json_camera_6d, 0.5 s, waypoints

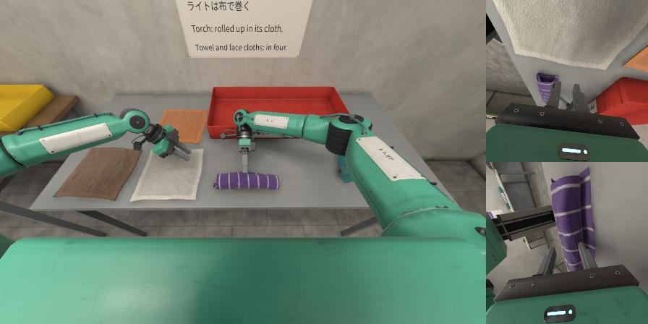R 8 31 671, 1 100 0, 0 0 100, 46. L -224 -29 647, 53 48 70, -1 -82 57, 24. Base. Head 0 55. Camera 626, 0 -57 -82
{"right": {"position": [0.008, 0.031, 0.671], "rotation": [-1.000, 0.009, -0.001, -0.001, -0.002, 1.000], "gripper": 0.046}, "left": {"position": [-0.224, -0.029, 0.647], "rotation": [-0.849, 0.307, 0.429, -0.011, -0.823, 0.567], "gripper": 0.024}, "base": [0.000, 0.000, 0.000], "head": [0.000, 0.960]}

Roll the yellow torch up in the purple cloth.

{"right": {"position": [0.008, 0.033, 0.653], "rotation": [-1.000, 0.008, -0.003, -0.006, -0.396, 0.918], "gripper": 0.046}, "left": {"position": [-0.224, -0.029, 0.647], "rotation": [-0.849, 0.307, 0.429, -0.011, -0.824, 0.567], "gripper": 0.024}, "base": [0.000, 0.000, 0.000], "head": [0.001, 0.959]}
